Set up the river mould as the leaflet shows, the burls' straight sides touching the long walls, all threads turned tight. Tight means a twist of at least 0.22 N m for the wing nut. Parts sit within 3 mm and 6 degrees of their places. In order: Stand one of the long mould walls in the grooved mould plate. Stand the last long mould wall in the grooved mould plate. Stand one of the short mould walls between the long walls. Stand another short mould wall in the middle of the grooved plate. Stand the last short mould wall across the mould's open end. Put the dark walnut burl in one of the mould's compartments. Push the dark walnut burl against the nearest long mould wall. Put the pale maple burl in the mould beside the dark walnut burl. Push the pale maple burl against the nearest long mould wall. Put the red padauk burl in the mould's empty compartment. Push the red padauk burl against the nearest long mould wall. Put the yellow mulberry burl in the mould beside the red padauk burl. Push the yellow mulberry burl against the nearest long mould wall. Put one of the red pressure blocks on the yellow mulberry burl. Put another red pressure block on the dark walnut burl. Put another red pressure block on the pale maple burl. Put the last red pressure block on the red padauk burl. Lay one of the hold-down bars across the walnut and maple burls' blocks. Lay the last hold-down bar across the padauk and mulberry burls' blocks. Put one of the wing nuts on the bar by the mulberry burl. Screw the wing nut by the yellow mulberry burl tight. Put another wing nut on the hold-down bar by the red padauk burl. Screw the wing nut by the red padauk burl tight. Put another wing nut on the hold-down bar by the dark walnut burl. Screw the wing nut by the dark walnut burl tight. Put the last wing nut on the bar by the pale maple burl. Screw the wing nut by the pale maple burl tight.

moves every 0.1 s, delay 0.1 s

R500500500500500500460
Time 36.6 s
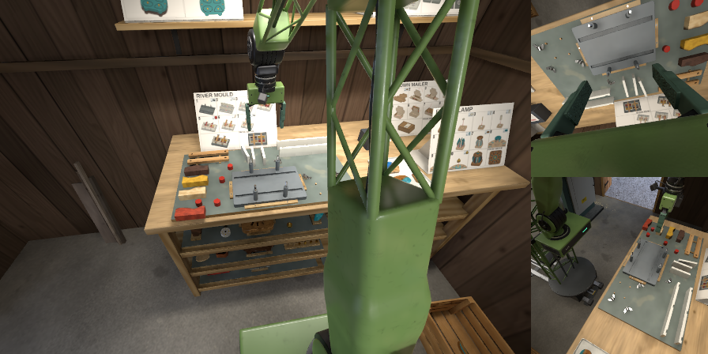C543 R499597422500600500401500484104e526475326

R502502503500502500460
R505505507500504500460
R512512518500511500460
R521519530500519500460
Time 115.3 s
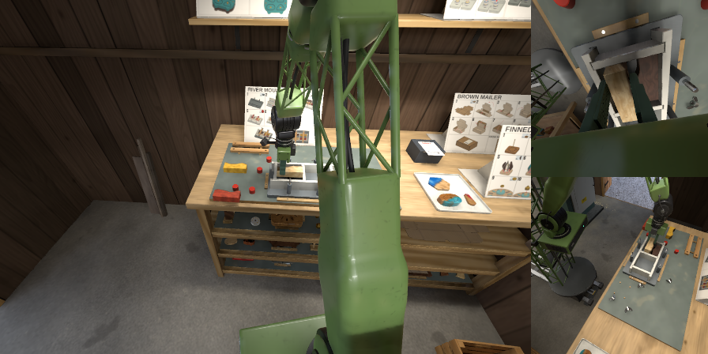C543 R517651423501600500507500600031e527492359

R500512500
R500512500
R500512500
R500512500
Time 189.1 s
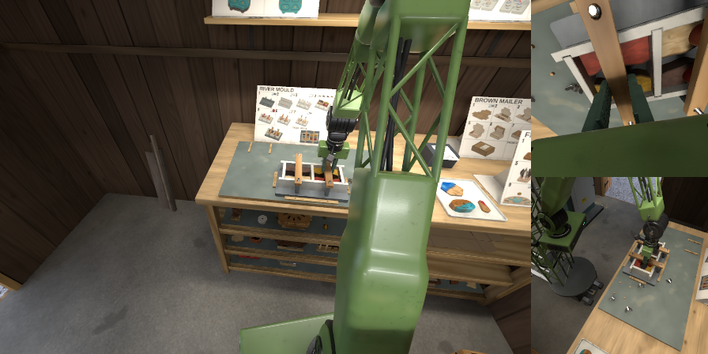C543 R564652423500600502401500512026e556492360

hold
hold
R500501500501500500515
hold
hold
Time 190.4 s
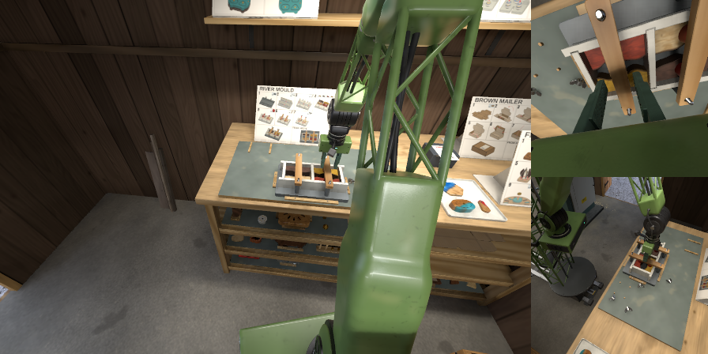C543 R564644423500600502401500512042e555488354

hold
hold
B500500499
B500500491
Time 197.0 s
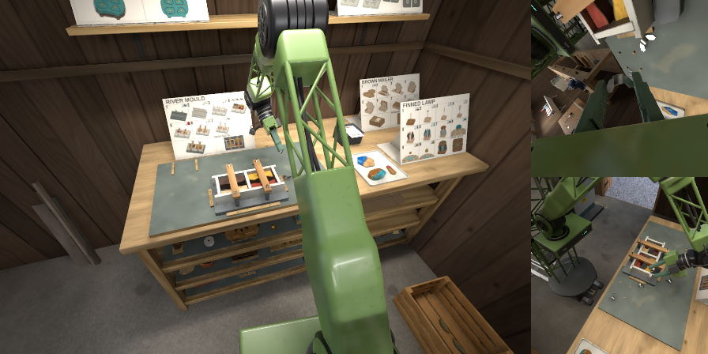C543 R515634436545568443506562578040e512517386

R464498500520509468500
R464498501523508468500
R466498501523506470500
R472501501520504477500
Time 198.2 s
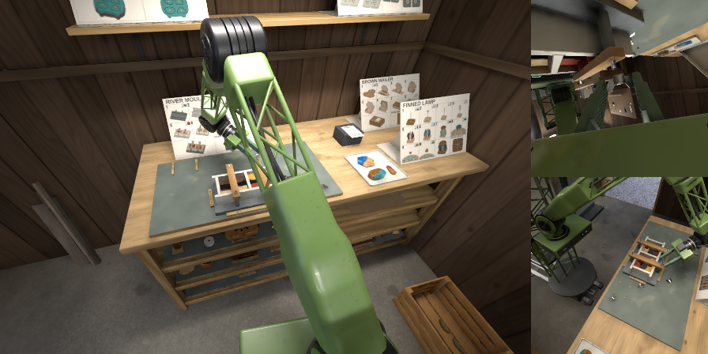C543 R493640437578550462544500590040e482529386

R499506499
R499507499
R500506499
R500506500
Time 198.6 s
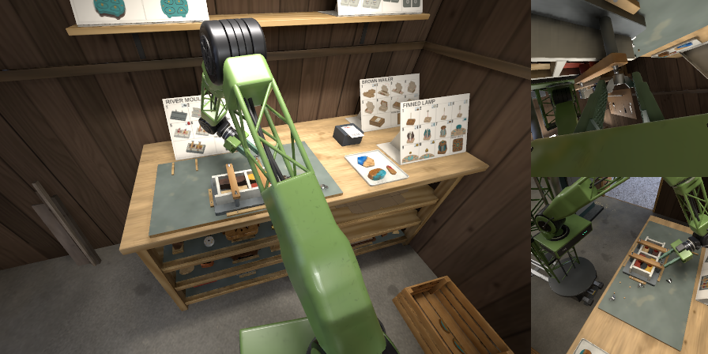C543 R493642436578550462544500590040e481530387

R500506500
R500504500
hold
hold
R501501500500500500512
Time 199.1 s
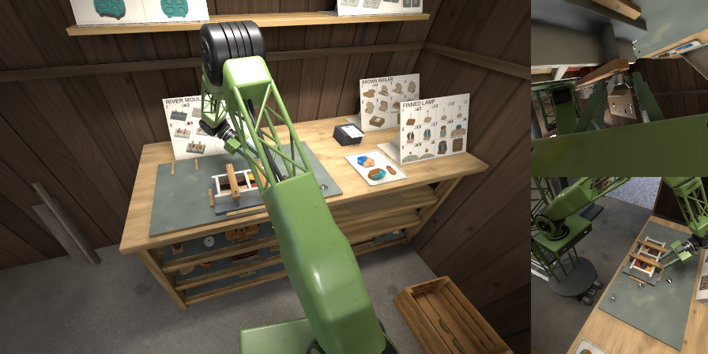C543 R493644436578550462544500590040e480531388

hold
hold
R500500500
R497499501
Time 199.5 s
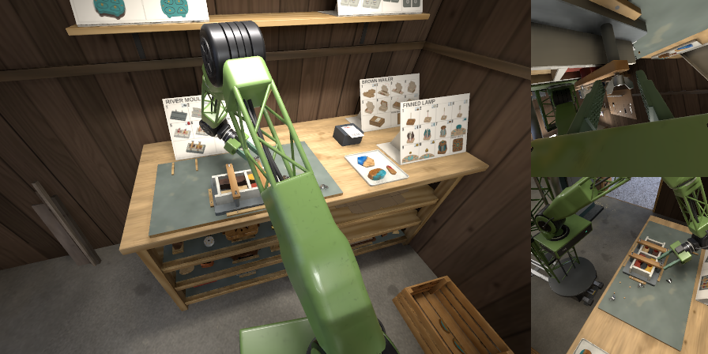C543 R493644436578550462544500590052e481531388

R493496503
R492488503500500501500
R496478502499500502500
R500477500496497508494
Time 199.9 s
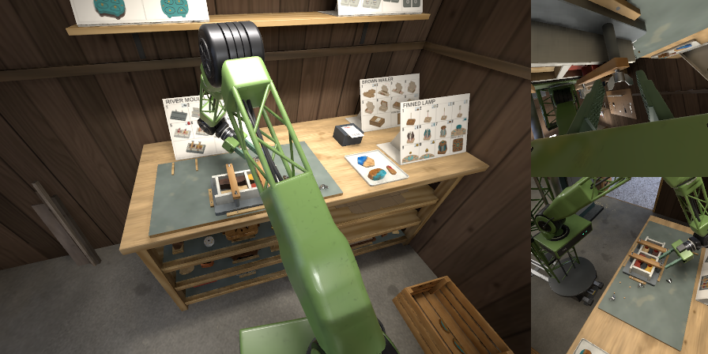C543 R491642437578550462544500590052e480530387

R502488498491492518500
R502498497487487527500
R501504497487484533500
R501505497489481535500
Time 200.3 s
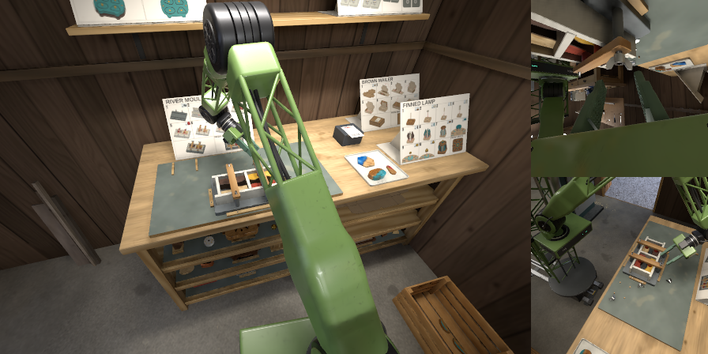C543 R491636437568563463531521593046e486521381

R501505498492479535500
R500504498495478533500
R500504499499476531500
R500503500503475529500
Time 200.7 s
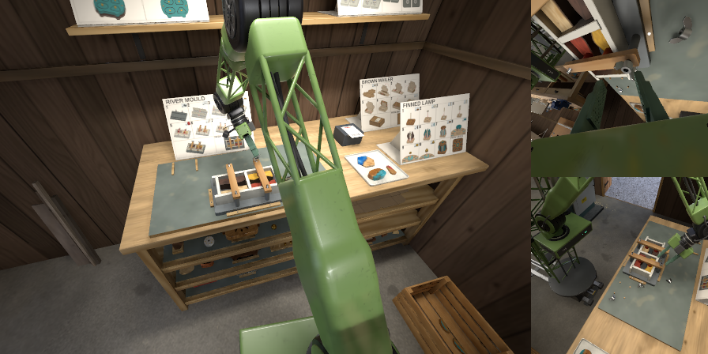C543 R491638436540586470487538591046e499509373

R501502500507475526500
R501501501510475523500
R501500501511478519500
R502500501510483514500
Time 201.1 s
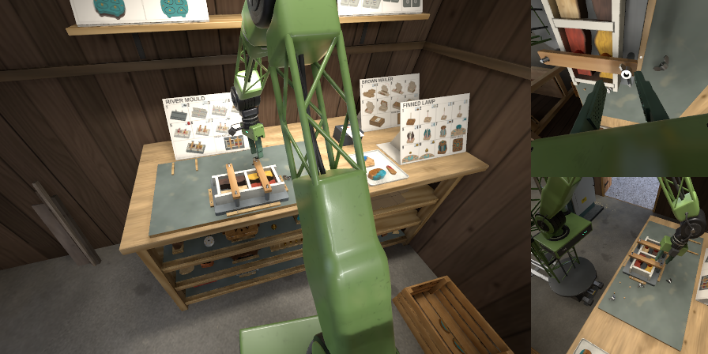C543 R491640436513598488442518580046e510498364

R501504501508488508500
R500511500504494504500
R500515500
R500510501
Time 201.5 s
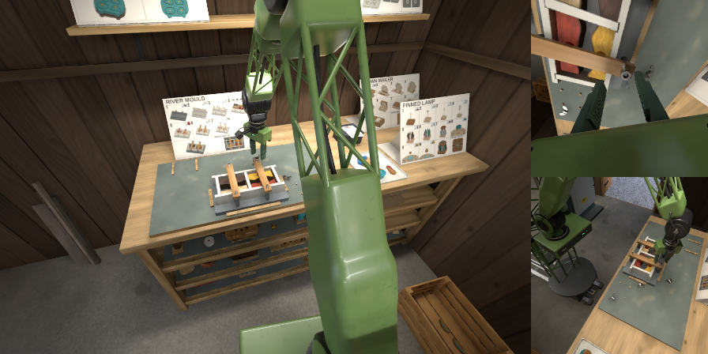C542 R492642436500600500427500568046e514494360

R500503500
hold
hold
R501500501
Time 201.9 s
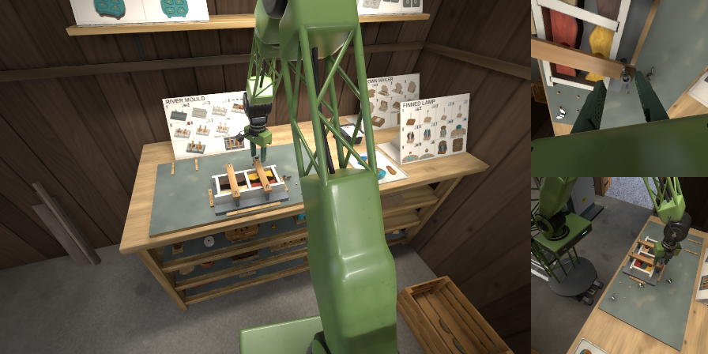C543 R492644436500600500427500568046e514495362

R504500503
R511500505
R517500505
R519500498501500500500
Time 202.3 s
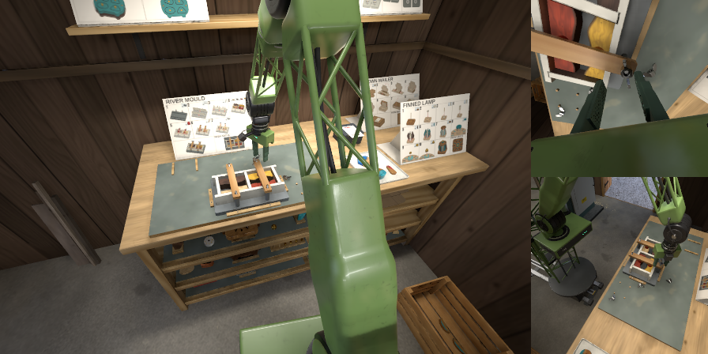C543 R495644437500600500427500568046e515496362

R517500489
R507500479
R495500475
R483500478
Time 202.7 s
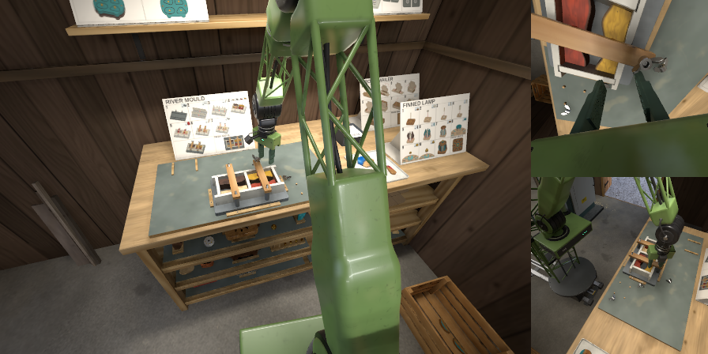C543 R500644432499600501427499569046e519493360

R477500486
R476501500
R482501512
R494500521
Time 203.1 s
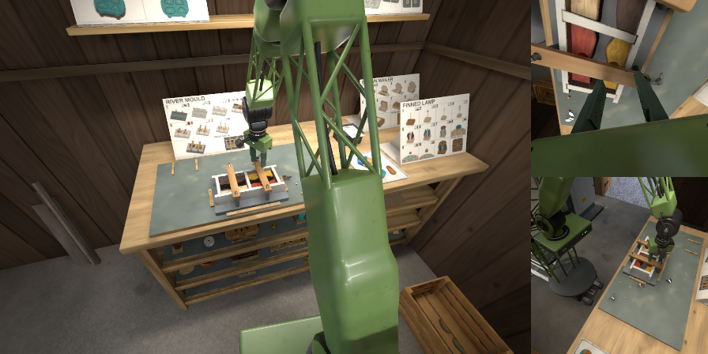C542 R491644429500600501427500569045e514492357

R504500524
R516500522
R523500515
R524500501
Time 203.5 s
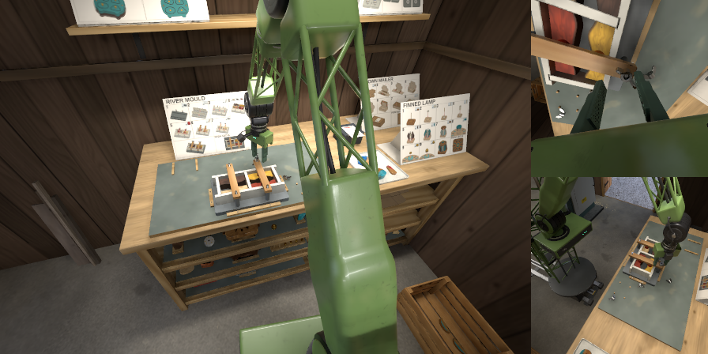C543 R494644437500600500427500568046e515495362

R518500489
R507500479
R496501475
R483500478
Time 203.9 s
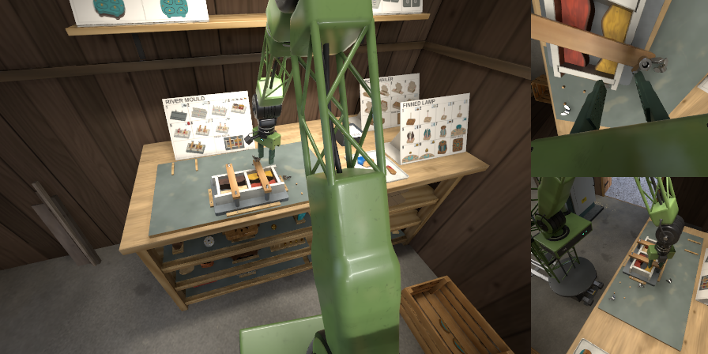C543 R500645432499600501427499569046e519493360

R477500486
R476500499
R482501511
R494501521
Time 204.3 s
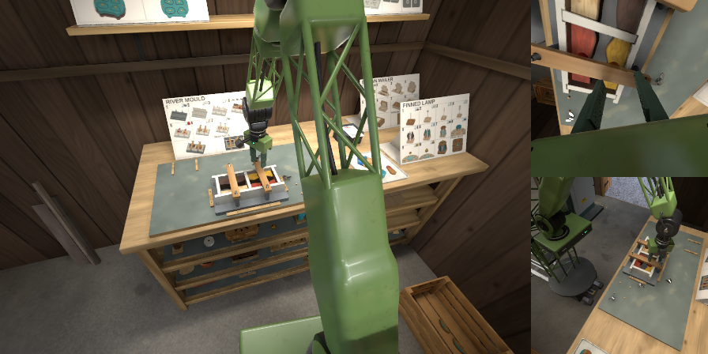C542 R491644429500600501427500569045e514492357

R504500525
R516500522
R524500515
R525500502
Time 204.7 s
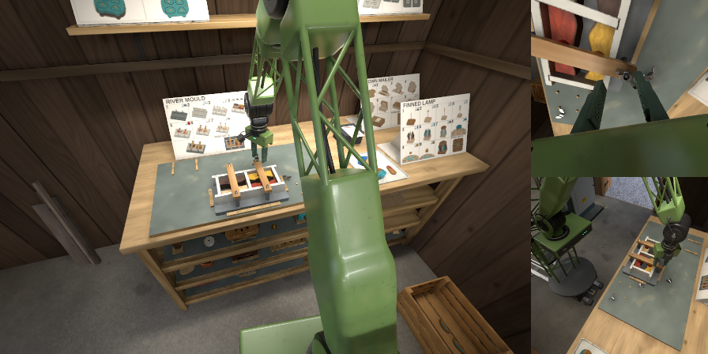C543 R494645437500600500427500568046e515496362

R518500489
R507500479
R496500475
R484500477
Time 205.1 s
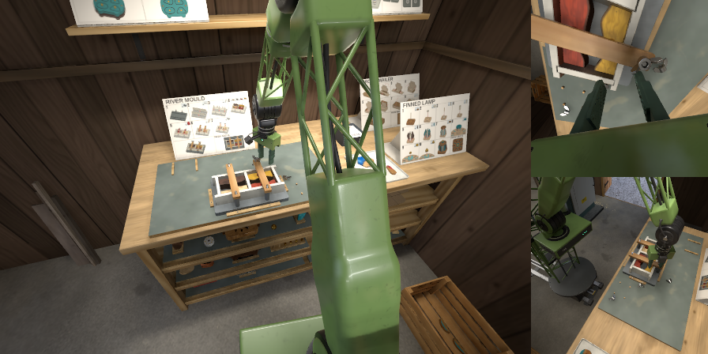C543 R500645432499600501427499569046e519494360

R477500485
R476501500
R482501512
R494501521
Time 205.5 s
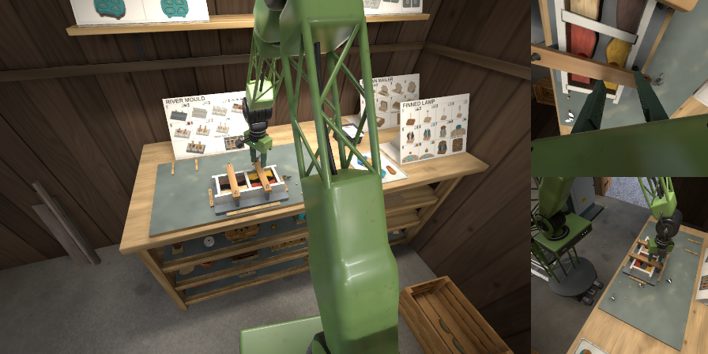C542 R491645429500600501427500569045e514492357

R504500524
R516500522
R524500515
R524500501
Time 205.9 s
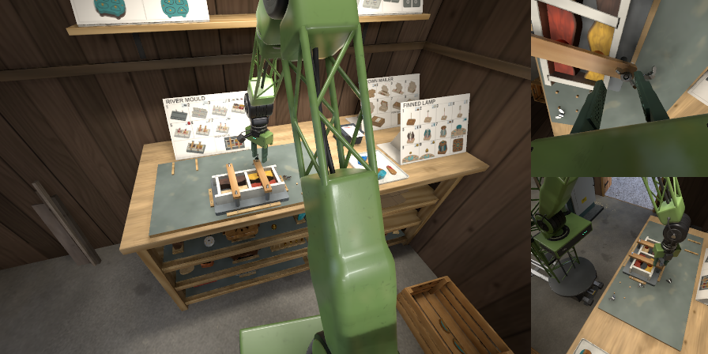C543 R494645437500600500427500568046e515496362

R518500488
R507500479
R496500475
R483500478
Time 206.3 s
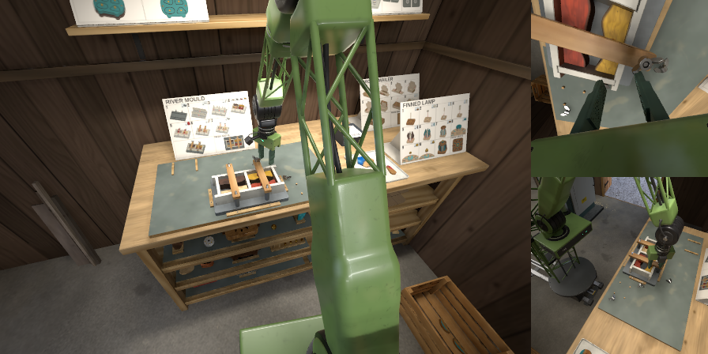C543 R500645432499600501427499569046e519494360

R477500486
R476501500
R481501511
R492500518
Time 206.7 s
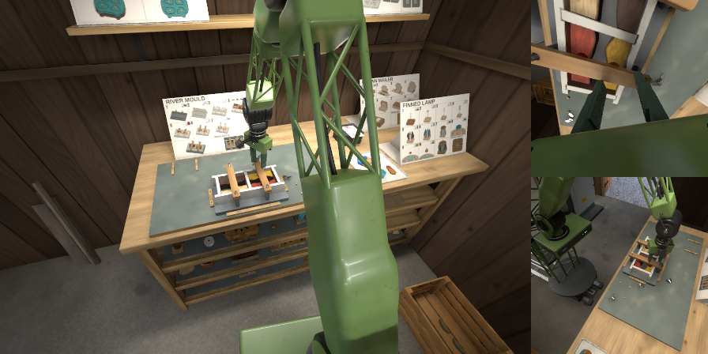C542 R491645429500600501427500569045e514493357

R501500520
R505500516
R504501509500500500500
R501503505
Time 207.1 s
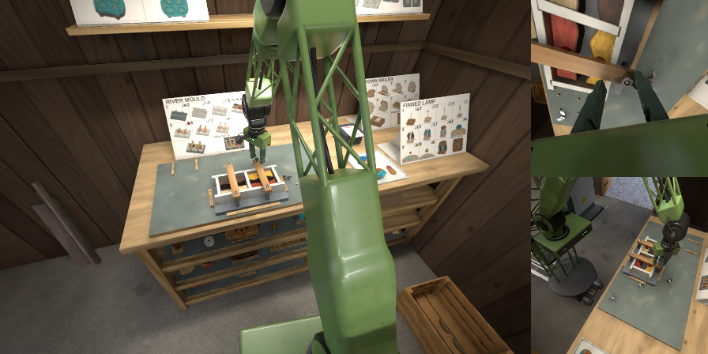C543 R491645435500600500427500568046e513495361

R499506504
R497508504
R496508504500500500460
R497506502500500500460
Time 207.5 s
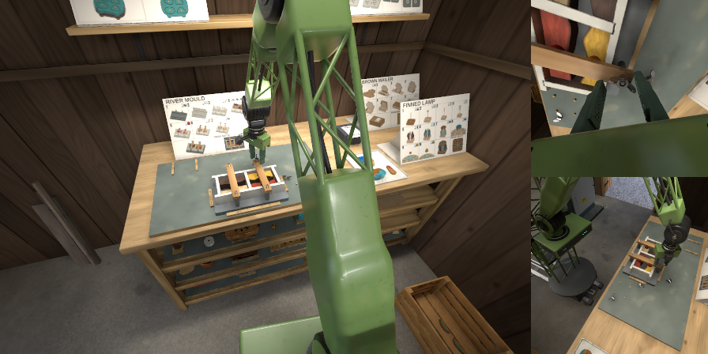C543 R490648437500600500427500568046e513497364

R499503501500500500460
R500500500500500500463
hold
hold
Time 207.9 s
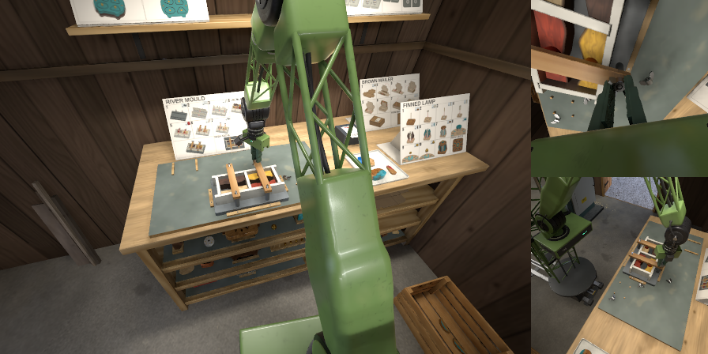C543 R490649438500600500427500568016e512498365

R501499499500502500500
R501499499500510500500
R501499500500520500500
R501499500500531500500
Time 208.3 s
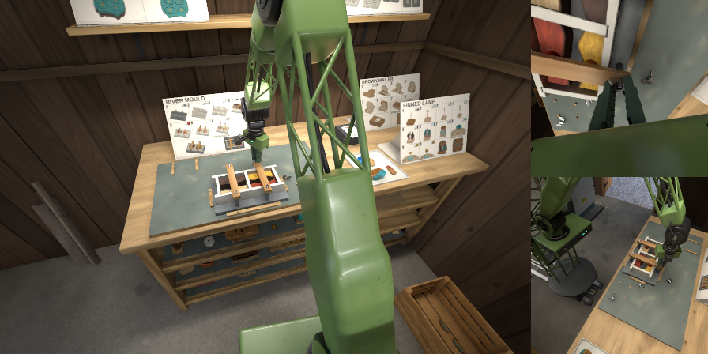C543 R490649438500600500434500575016e512498365

R501499499500538500500
R501499499500541500500
R501499499500542500500
R501499499500539500500
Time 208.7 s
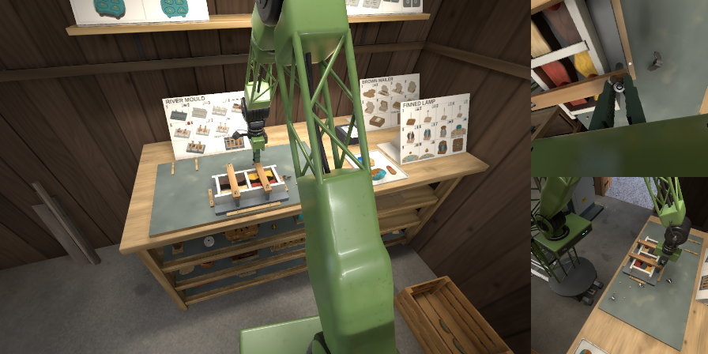C543 R490649438500600500483500599015e512498365

R501499499500532500500
R501499499500523500500
R501499499500512500500
R501500499500505500500
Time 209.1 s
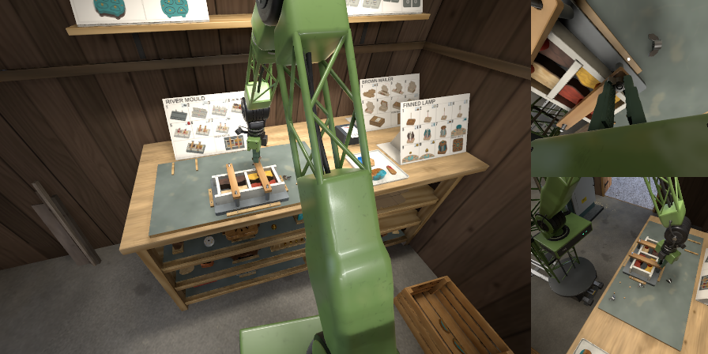C543 R490649438500600501522500597016e512498365

hold
hold
R501500499500502500518
hold
hold
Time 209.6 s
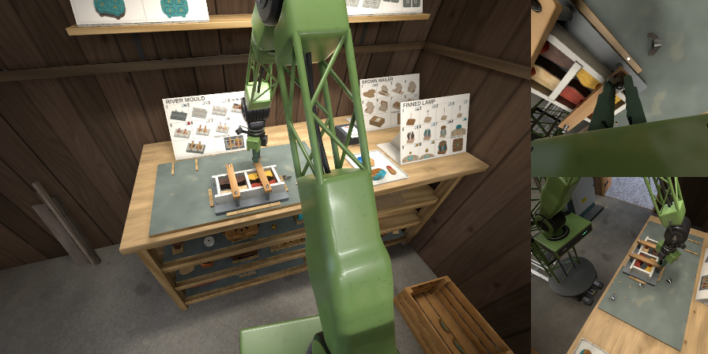C543 R490649438500600501523499597016e512498365

hold
hold
hold
R500495500
R500486500
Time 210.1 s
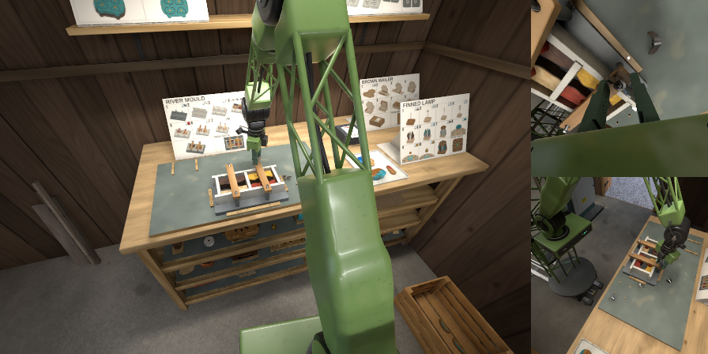C543 R490649437500600501525499597034e512498365

R500479500
R500477500
R499481500
R500490500
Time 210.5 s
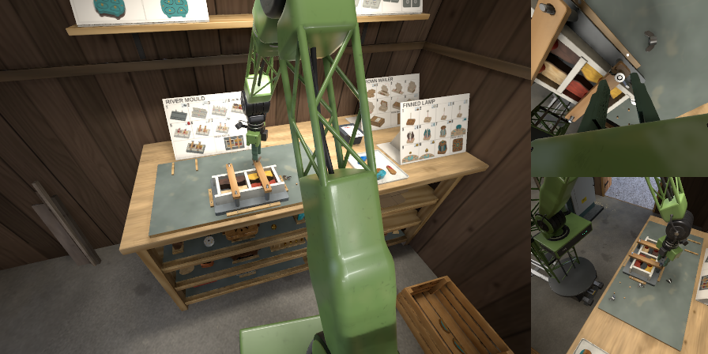C543 R490642438500600501525499597034e514495360

hold
R500500500
hold
hold
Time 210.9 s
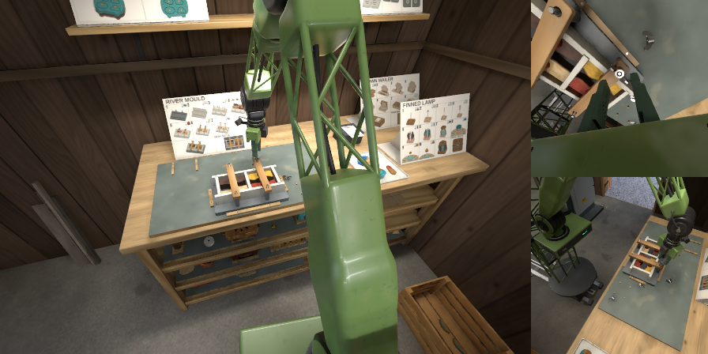C543 R490639437500600501525499597034e514494359

B500500501
B500500508
B500500521
B500500538
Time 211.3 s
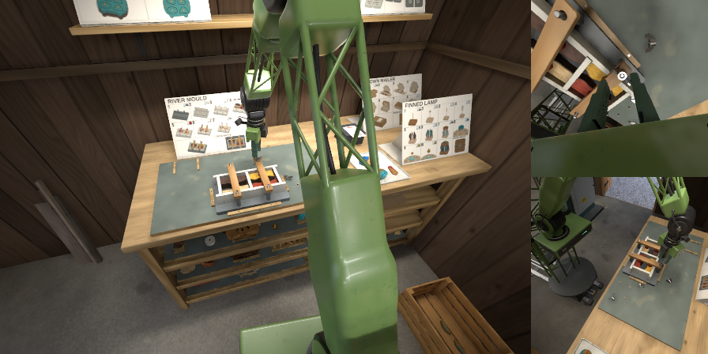C543 R490639437500600501525500597034e515494359

B500500552
B500500562
B500500568
B500500570
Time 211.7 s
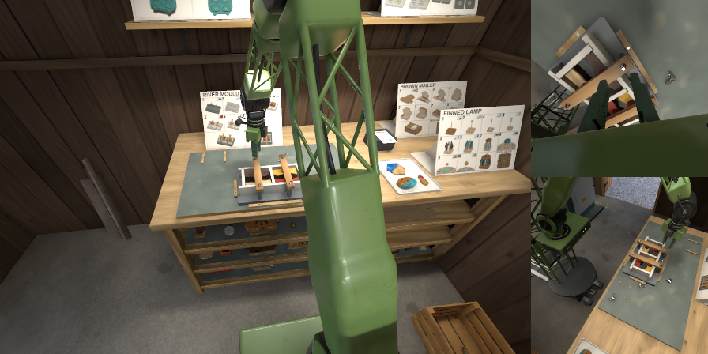C543 R490639437500600501525500597034e517494360

B500500567
B500500559
B500500548
B500500534
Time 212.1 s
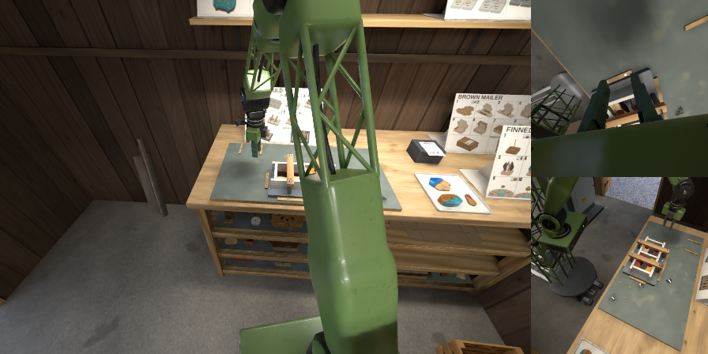C542 R490639437500600501525499597034e516494360

B500500518
hold
hold
hold
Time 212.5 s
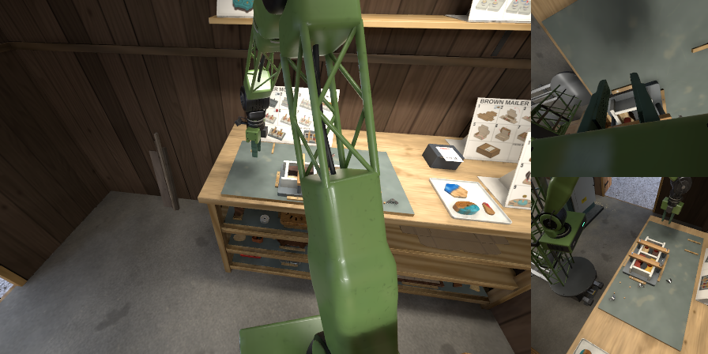C543 R490639437500600501525499597034e514494359

hold
R501500500500500500515
R506500502500498500500
R514501504500495500500
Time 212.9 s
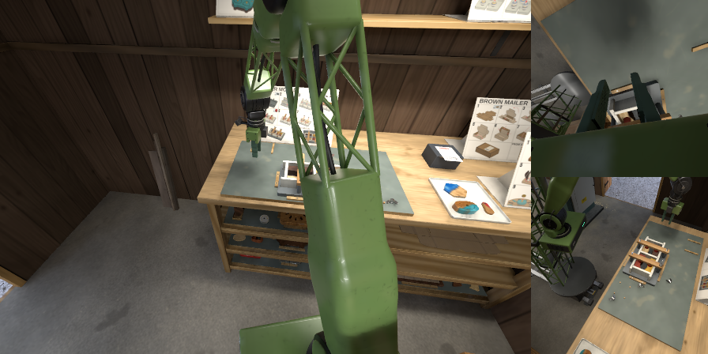C543 R490639437500600501524499597040e514494359

R531502508500489500500
R546503512500483500500
R557503515500480500500
R559504517500479500500
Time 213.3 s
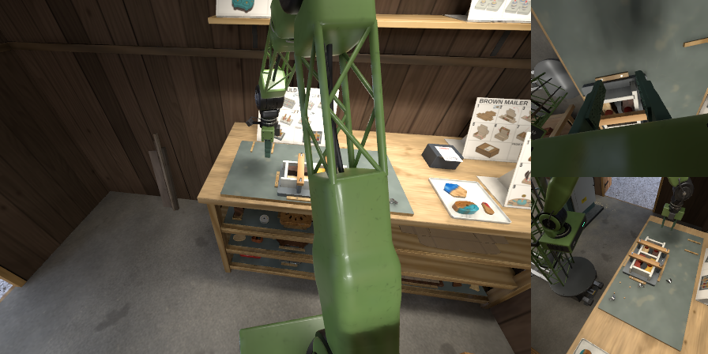C543 R505640442499600501506500600049e521494361

R561504517500478499500
R561504516500478499500
R560503516500478500500
R560503517500478500500
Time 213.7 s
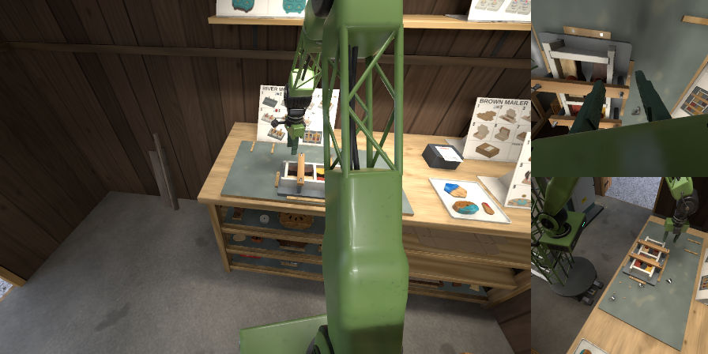C543 R531641449499600500473500596049e535496366

R561505516500478499500
R561507516500478499500
R560517516500478499500
R556527516501480500500
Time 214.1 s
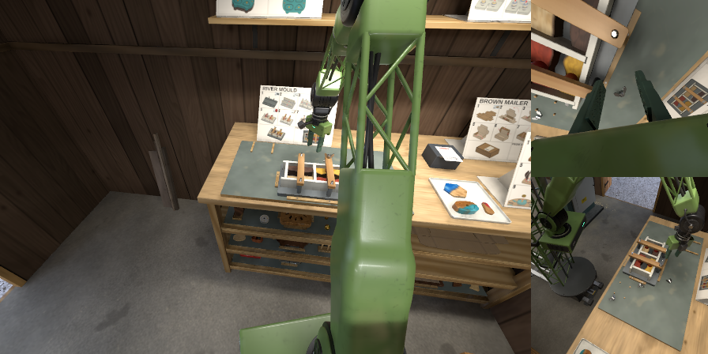C543 R558644456499600500443500582049e549500372

R544536512500484500500
R530536508500489499500
R514527504
R505515501
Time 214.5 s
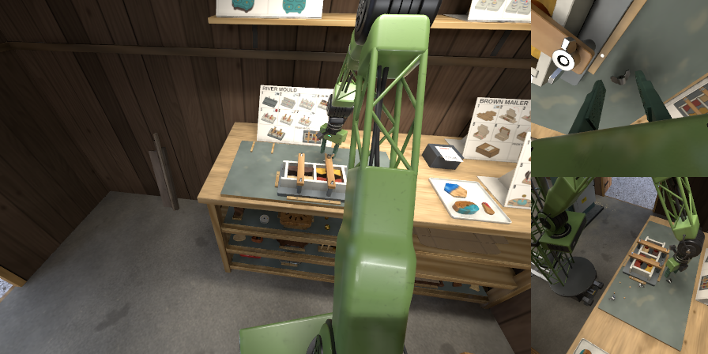C543 R574659460500600499427500569049e561510382

R500505500501500500500
hold
hold
hold
R499508500
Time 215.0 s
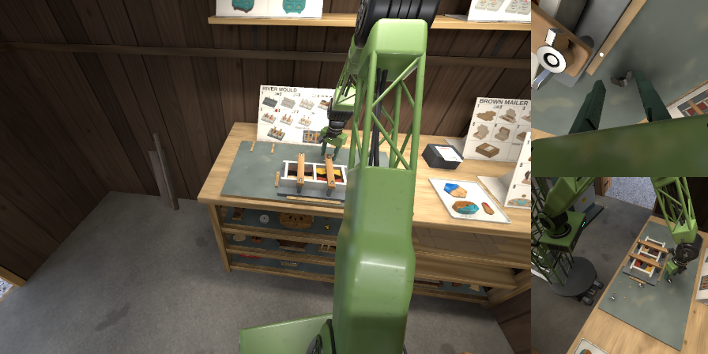C543 R575661460500600500427499568049e562512384

R499515501500502500500
R500521501
R500520501
R500514500
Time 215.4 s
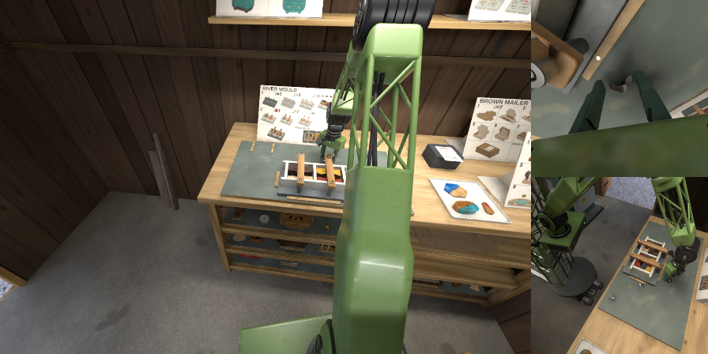C543 R575666461500600500428500570049e563515387

R500507500
R500503500
hold
hold
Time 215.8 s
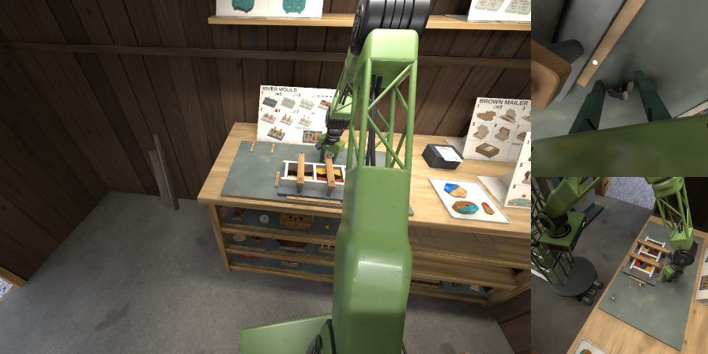C543 R575670461500600500428500570049e563517389

hold
R500501500500501500500
R500501500500501500489
R500501500500500500500
hold
